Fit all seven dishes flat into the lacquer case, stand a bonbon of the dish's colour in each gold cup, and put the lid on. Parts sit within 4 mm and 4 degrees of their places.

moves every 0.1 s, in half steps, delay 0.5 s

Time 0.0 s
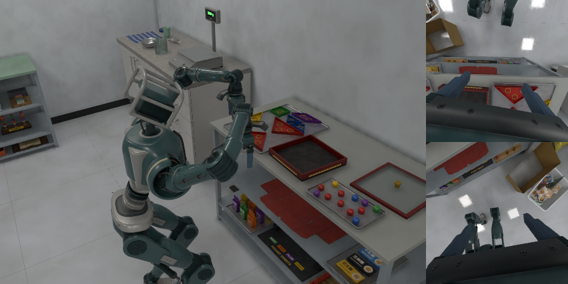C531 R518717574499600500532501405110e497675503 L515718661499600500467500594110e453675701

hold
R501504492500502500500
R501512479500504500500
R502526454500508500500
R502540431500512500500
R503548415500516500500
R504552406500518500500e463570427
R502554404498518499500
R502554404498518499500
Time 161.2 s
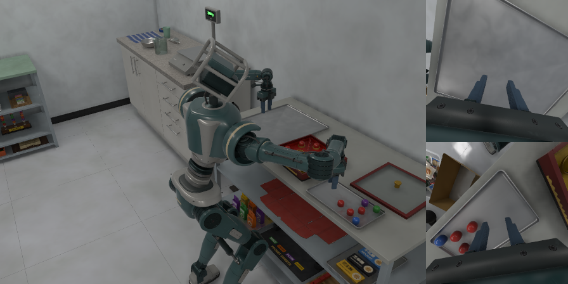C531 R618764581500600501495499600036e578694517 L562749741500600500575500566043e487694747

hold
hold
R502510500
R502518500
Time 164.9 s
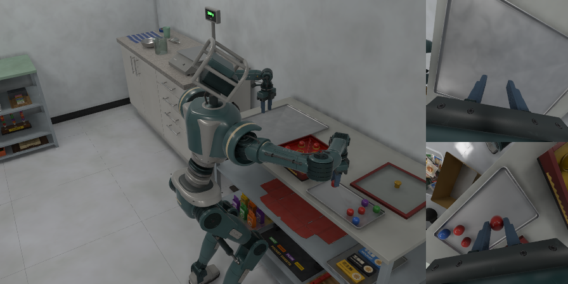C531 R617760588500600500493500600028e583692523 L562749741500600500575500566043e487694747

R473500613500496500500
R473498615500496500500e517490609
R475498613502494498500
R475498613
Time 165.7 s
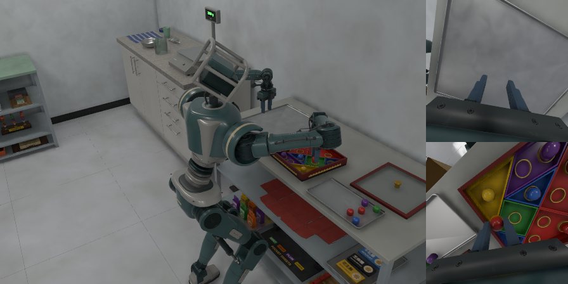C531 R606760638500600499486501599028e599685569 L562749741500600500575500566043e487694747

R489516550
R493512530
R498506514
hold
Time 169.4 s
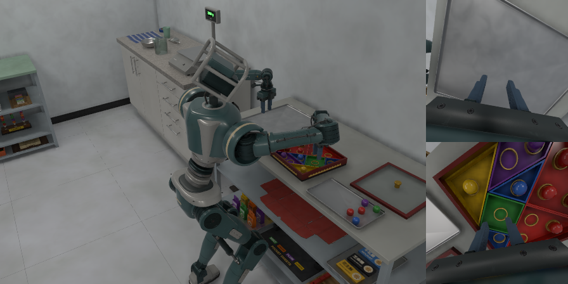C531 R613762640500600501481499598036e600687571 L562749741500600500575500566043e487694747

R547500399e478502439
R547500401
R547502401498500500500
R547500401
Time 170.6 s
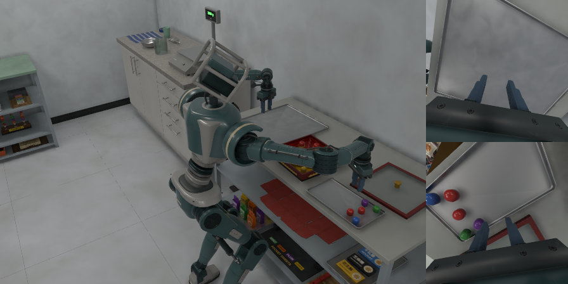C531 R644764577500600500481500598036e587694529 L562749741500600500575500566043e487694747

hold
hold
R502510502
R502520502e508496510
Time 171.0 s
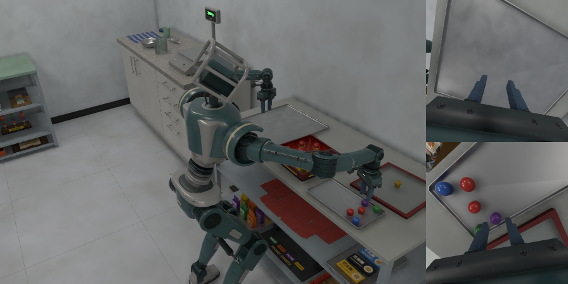C531 R648767569500600500481500598036e587695528 L562749741500600500575500566043e487694747

R502526500500500502500e506496510
R502522500e504504506
R500520500
R500516500
hold
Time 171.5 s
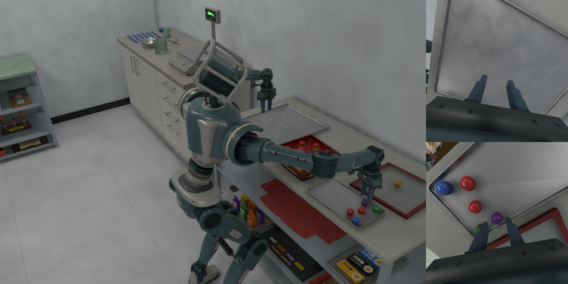C531 R648768569501600500481500598036e587695528 L562749741500600500575500566043e487694747

R500504500
hold
R500500500500500500497
hold
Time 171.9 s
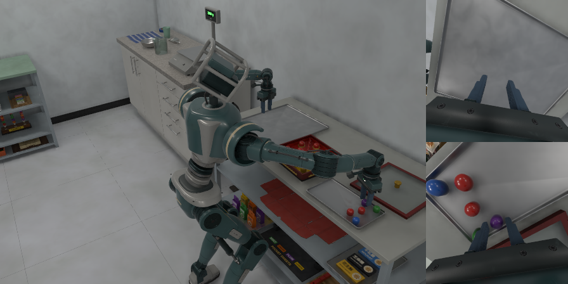C531 R648773569500600500481500598036e588696530 L562749741500600500575500566043e487694747

R500500500500500500497
R500500500
R500500500500500500497
hold
R500500500500500500497
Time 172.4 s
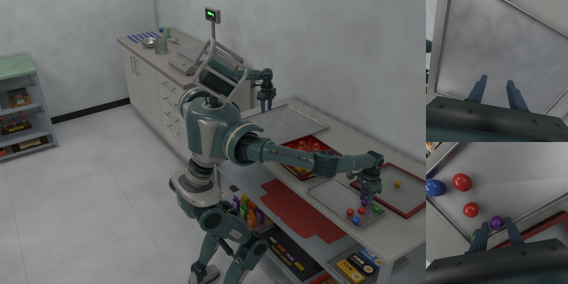C531 R648774569500600500481500598033e588696530 L562749741500600500575500566043e487694747

hold
hold
hold
R500482500
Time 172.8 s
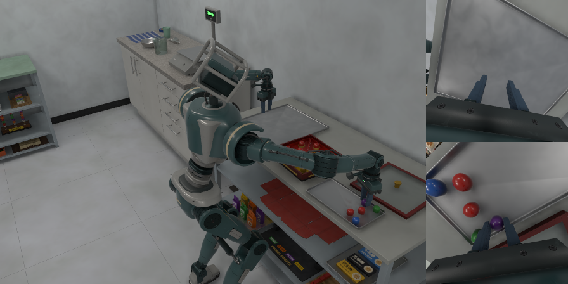C531 R648774569500600500481500598028e588696530 L562749741500600500575500566043e487694747

R500464502
R498444504
R490438512500498500500
R473450535500492500500
R452472559500486500500
R438490576500482500500
R431498586500478500500e508490512
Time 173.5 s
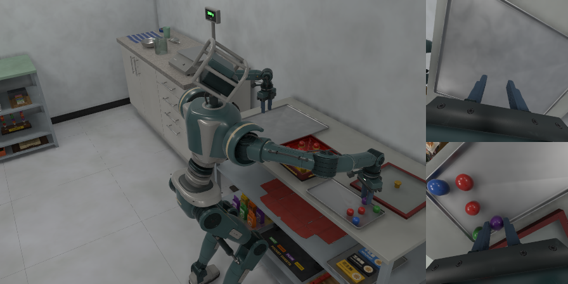C531 R648769569500600500481500598028e587695529 L562749741500600500575500566043e487694747

R429500592500478500500e513484522
R427500592500478502500
R425500590500478502500
R425500590500478502500
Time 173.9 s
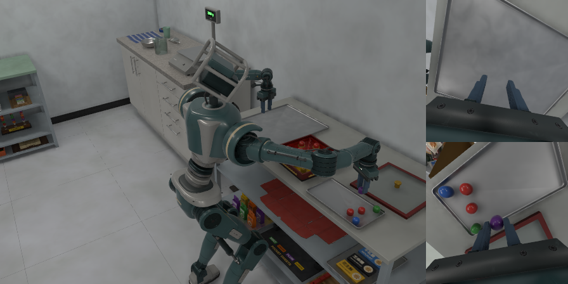C531 R641760577500600500474500597028e586692528 L562749741500600500575500566043e487694747

R427498592502478500500
R427498594502478500500e524482557
R427500590502478500500
R427500590500478500500
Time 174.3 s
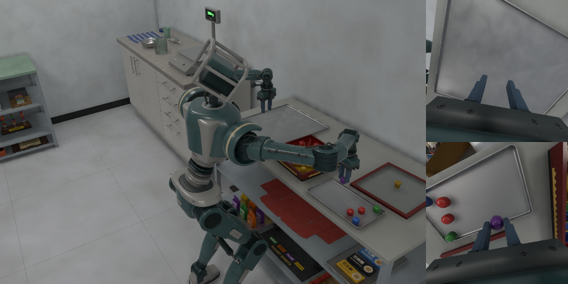C531 R626760596500600499459501591028e590690533 L562749741500600500575500566043e487694747

R427498592500478502500
R425498592500478502500
R425502590502478500500e513490590
R430506586502478500500e507490594
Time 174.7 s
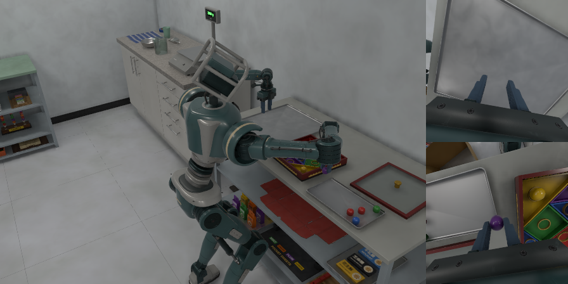C531 R612760612500600500447500585028e594688542 L562749741500600500575500566043e487694747

R440512574500480500500
R450518561500484500500
R467518541502490500500
R481510525502494502500
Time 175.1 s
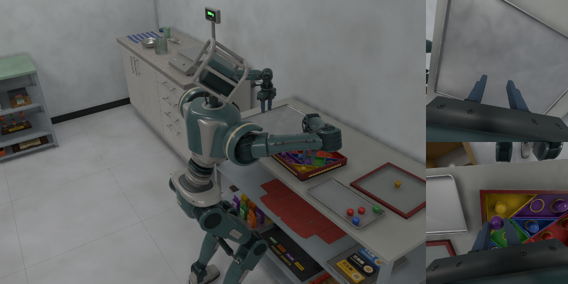C531 R595759633500600499432501574028e599685563 L562749741500600500575500566043e487694747

R492504512
R496502504
hold
hold
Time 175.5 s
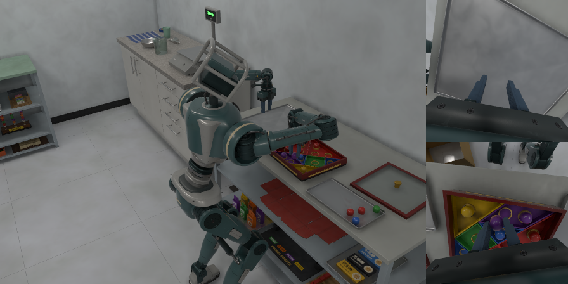C531 R584762646501600499424501565028e599685577 L562749741500600500575500566043e487694747

R502510498
R502520496
R502528496
R500528496500500498500
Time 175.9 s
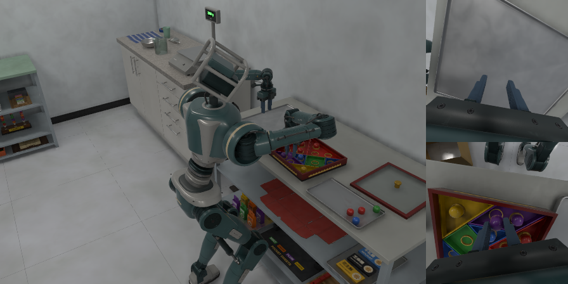C531 R581763649500600500422500563028e599687580 L562749741500600500575500566043e487694747

R500524498
R500516500
R500512502
R500510500
hold
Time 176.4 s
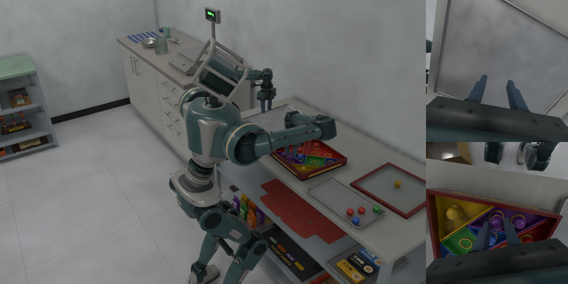C531 R582767649500600500422500563028e599688580 L562749741500600500575500566043e487694747

hold
R500502500500500500508
hold
hold
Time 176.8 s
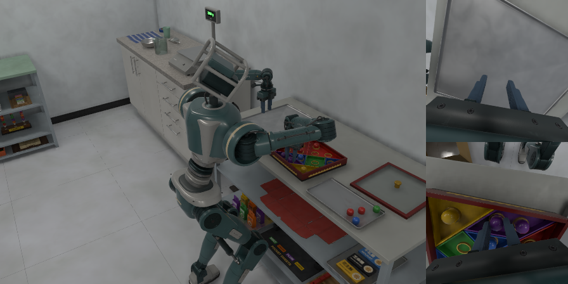C531 R582771649500600500422500563028e600690581 L562749741500600500575500566043e487694747

hold
R500498500
R500484500
R502468498
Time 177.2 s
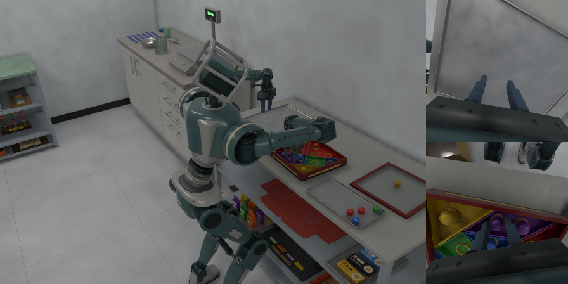C531 R581771649500600500422500563036e600691581 L562749741500600500575500566043e487694747

R506456486
R515456468
R530472439
R542490417e497492408
R547500401e491500394
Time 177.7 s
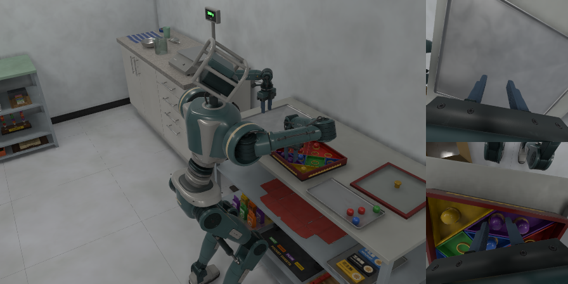C531 R582769649501600500422500563036e600690581 L562749741500600500575500566043e487694747

R549500399e483502393
R549502397
R549502399
R549502397498500502500
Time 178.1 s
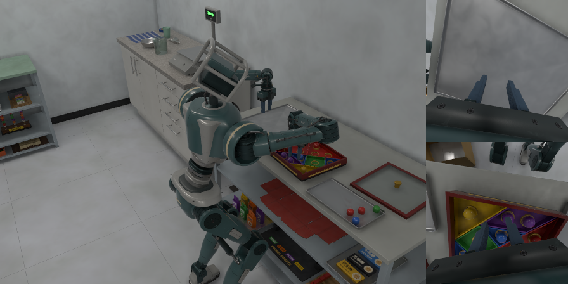C531 R586762640501600500422500563036e600686572 L562749741500600500575500566043e487694747

R549502399
R549502399
R549500397
R547500397
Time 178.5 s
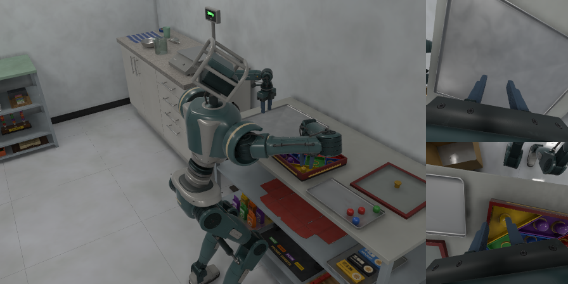C531 R596762619501600501422500563036e596687550 L562749741500600500575500566043e487694747

R549500399498502500500
R549502399
R549502399498500500500
R545504401
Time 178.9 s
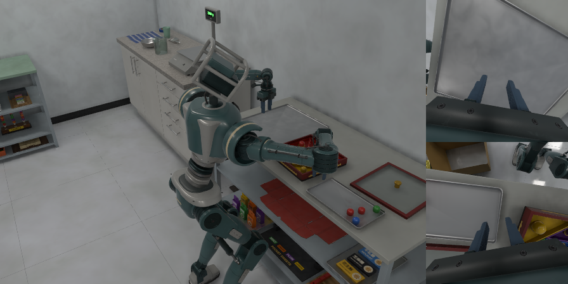C531 R607763596500600501422499563036e585692526 L562749741500600500575500566043e487694747

R545508405
R538514417
R532518435
R521516457
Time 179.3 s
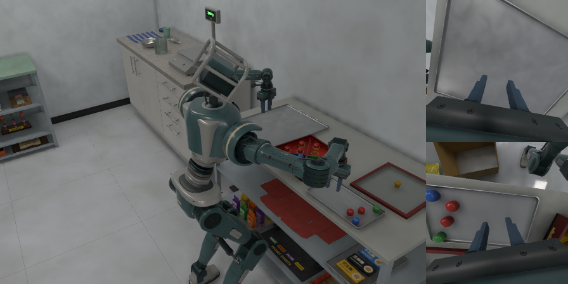C531 R617763578500600501423499563036e577696517 L562749741500600500575500566043e487694747

R513510474
R504506488
R502502496
hold
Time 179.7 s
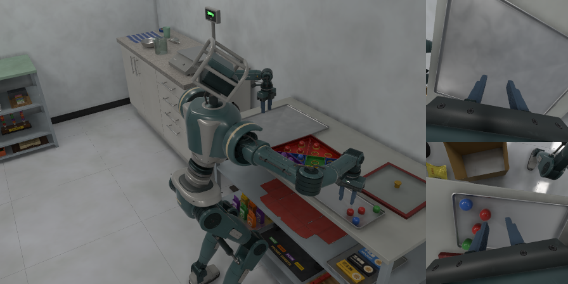C531 R625765559500600500422500563036e570699510 L562749741500600500575500566043e487694747

hold
R500508502
R502518502
R502524500
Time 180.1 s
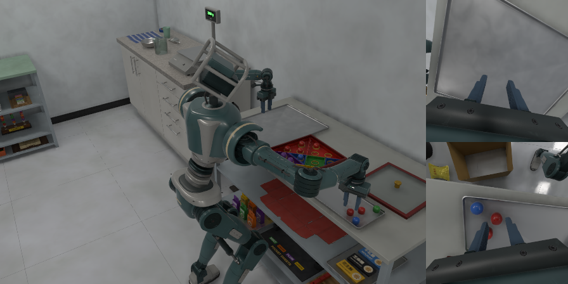C531 R628767554500600500422500563036e569700509 L562749741500600500575500566043e487694747

R502524500
R500520500
R500516500
R500508500
hold
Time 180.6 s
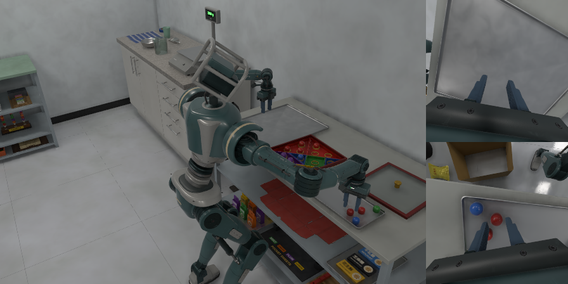C531 R628769555500600500423500563036e570700510 L562749741500600500575500566043e487694747

hold
R500500500498500500497
hold
R500500500500500500497
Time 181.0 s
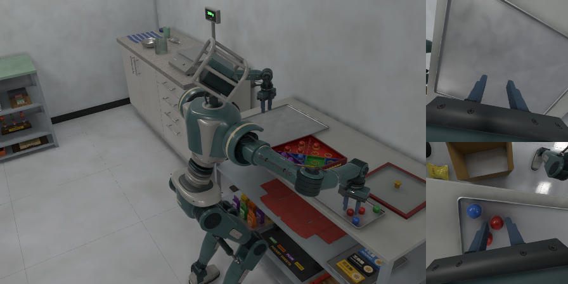C531 R628773555500600500423500563036e570700510 L562749741500600500575500566043e487694747

R500500500500500500497
R500500500500500500497
R500500500500500500497
R500500500500500500497
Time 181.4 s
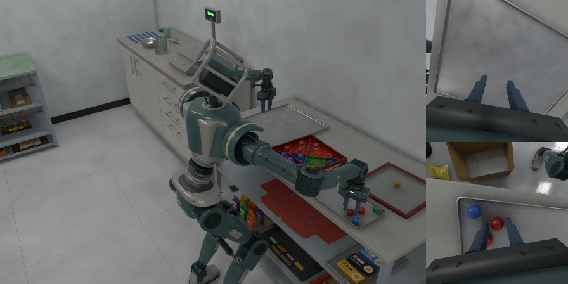C531 R628773555500600499422501563033e571700511 L562749741500600500575500566043e487694747

hold
hold
hold
R500486500
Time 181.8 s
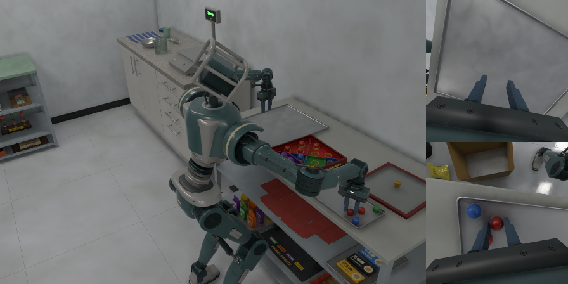C531 R628773555500600499422501563028e571700511 L562749741500600500575500566043e487694747

R500468502
R500446504
R498438512
R497450538502502500500
R494468566
R491486592500504500500
R489496606
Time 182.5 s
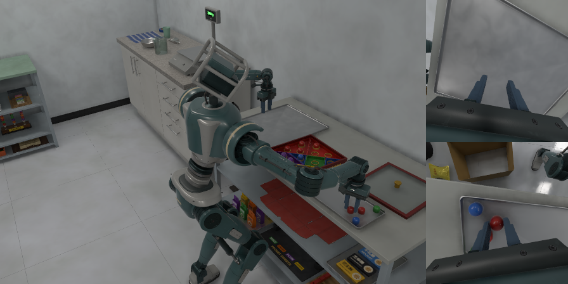C531 R628769555500600499422501563028e570700510 L562749741500600500575500566043e487694747

R489500612500504500500
R491498612500504500500e554478562
R489500612502504500500e552476568
R489498612502504500500
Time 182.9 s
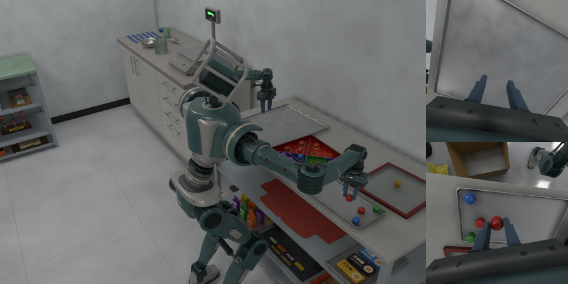C531 R627760564500600500423500564028e572698512 L562749741500600500575500566043e487694747

R489500612500504500500
R489500612500504500500
R489498610502504500500
R489498612502504500500
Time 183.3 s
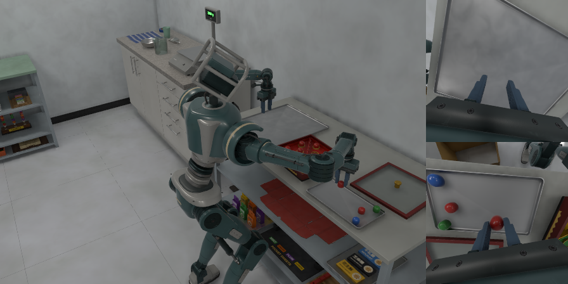C531 R624760590500600500425500566028e586693527 L562749741500600500575500566043e487694747

R489498612502504498500
R489500612500504498500e521492599
R489500610500504500500e515492604
R489500610500504500500
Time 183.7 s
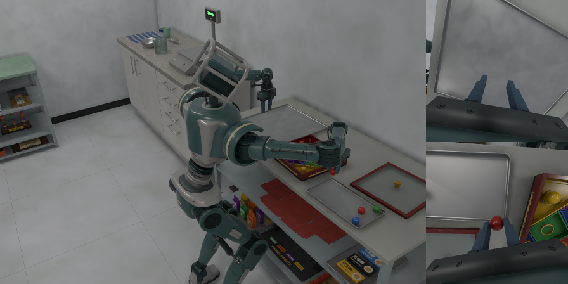C531 R622759613500600499427500569028e595692544 L562749741500600500575500566043e487694747

R489502608502504500500
R489506604
R489512590502502498500
R492518572500502498500
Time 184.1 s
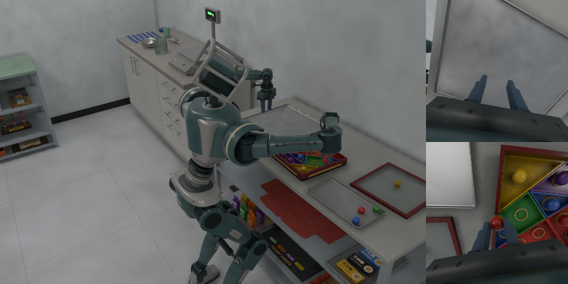C531 R620759633500600499429500571028e599691560 L562749741500600500575500566043e487694747

R495516548
R497510530
R500504512502502500500
R500500504
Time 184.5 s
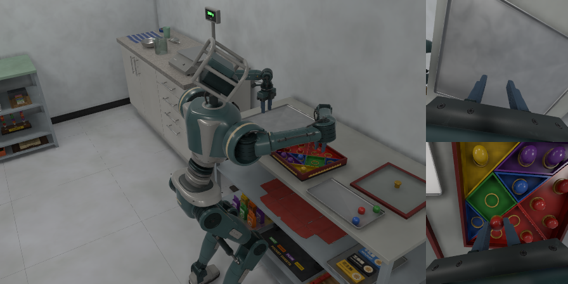C531 R617760655499600500431500572028e600692581 L562749741500600500575500566043e487694747

R500500500
hold
hold
R500508504
